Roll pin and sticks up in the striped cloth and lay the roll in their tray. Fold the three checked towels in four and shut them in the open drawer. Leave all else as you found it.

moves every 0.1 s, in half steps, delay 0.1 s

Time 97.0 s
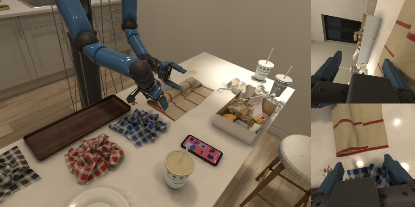C538 R512640428534587536573500432094e432591459 L545635470581511443491599506094e466607574

L498502500
L500504500
L500506500
L500506500
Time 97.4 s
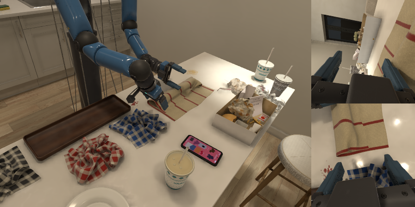C538 R512640428534587536573500432094e432591459 L545635470581510443492599506093e466607574

L502506498
L506506496
L508504492
L510504491
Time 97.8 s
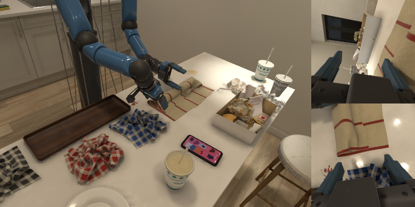C538 R512640428534587536573500432094e432591459 L545635469581510443492599506093e466607573

L510506491
L510504491
L510504491
L510504491
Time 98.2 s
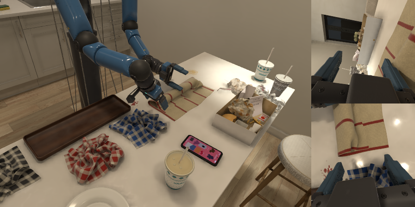C538 R512640428534587536573500432094e432591459 L547635467581510443492599506093e467607570

L510504491
L510504491
L510504491
L510504491
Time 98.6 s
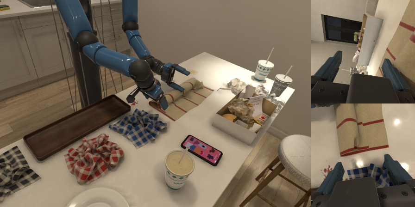C538 R512640428534587536573500432094e432591459 L549635466581510443492599506093e468607569

L510504491
L510504491
L510504491
L510504491
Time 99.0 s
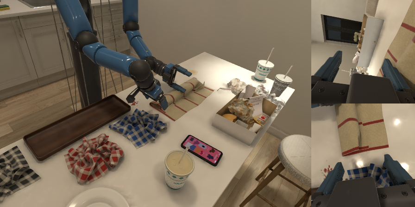C538 R512640428534587536573500432094e432591459 L551635464581510443492599506093e470607566

L510504491
L510504491
L510504491
L510504491
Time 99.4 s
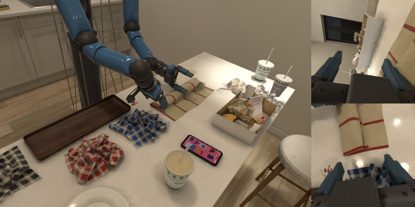C538 R512640428534587536573500432094e432591459 L553635462581511443492599507093e471606563

L510504491
L510504491
L510504491
L510504491
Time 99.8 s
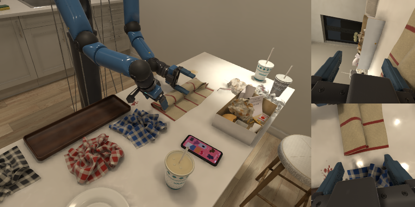C538 R512640428534587536573500432094e432591459 L555635460581511443492599507093e472606561

L510502491
L510504491
L508504492
hold
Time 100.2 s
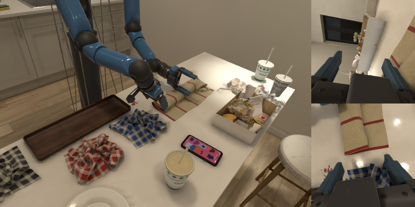C538 R512640428534587536573500432094e432591459 L557635458581511443492599507093e474606559

L502504500498500500500
hold
hold
L500504500
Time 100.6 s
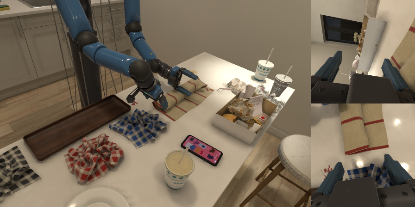C538 R512640428534587536573500432094e432591459 L557635458581511443492599506093e474606559

hold
hold
hold
hold
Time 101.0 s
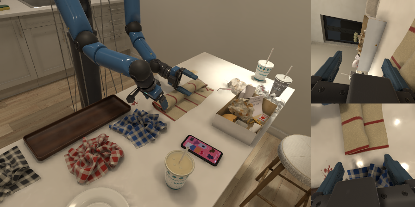C538 R512640428534587536573500432094e432591459 L557635458581511443492599506093e474606559

hold
L500502500
hold
L500500500
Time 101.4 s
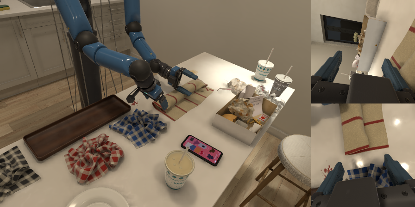C538 R512640428534587536573500432094e432591459 L557635458581511443491599506093e474606559

hold
hold
L502500498
L504502496
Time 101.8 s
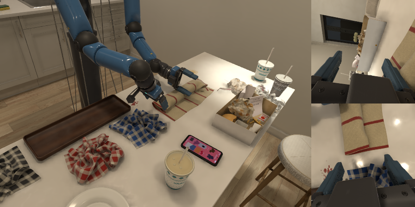C538 R512640428534587536573500432094e432591459 L557635458581511443491599506093e474606559

L506502494
L506500496
L506502496
L506502496
